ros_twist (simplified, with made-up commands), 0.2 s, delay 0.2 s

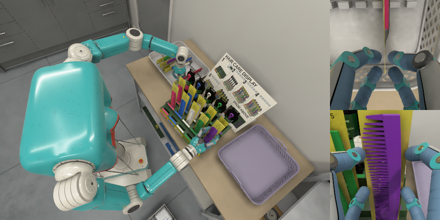R 591 -151 211, 90 43 -4, 27 -64 -72, 63, tips 0 -38 122, 39 0 123, 0 39 123, -38 0 123. L 570 334 73, 0 -1 -100, 90 -43 1, 15, tips 0 14 123, 15 0 123, 0 -14 123, -15 0 123. Base. Camera 276 -353 981, 14 44 -89, 97 -23 4

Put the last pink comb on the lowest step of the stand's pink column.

right_twist: {linear: {x: 0.002, y: 0.002, z: -0.023}, angular: {x: 0.00, y: 0.00, z: 0.00}}
right_gripper: {position: 0.048}
right_thumb: {thumb_x: 0.000, thumb_y: 0.000, thumb_z: 0.000}
right_index: {index_x: 0.000, index_y: 0.000, index_z: 0.000}
right_middle: {middle_x: 0.000, middle_y: 0.000, middle_z: 0.000}
right_ring: {ring_x: 0.000, ring_y: 0.000, ring_z: 0.000}
left_twist: {linear: {x: -0.006, y: 0.001, z: -0.019}, angular: {x: 0.00, y: 0.00, z: 0.00}}
left_gripper: {position: 0.015}
left_thumb: {thumb_x: 0.000, thumb_y: 0.000, thumb_z: 0.000}
left_index: {index_x: 0.000, index_y: 0.000, index_z: 0.000}
left_middle: {middle_x: 0.000, middle_y: 0.000, middle_z: 0.000}
left_ring: {ring_x: 0.000, ring_y: 0.000, ring_z: 0.000}
cmd_vel: {linear: {x: 0.000, y: 0.000}, angular: {z: 0.00}}
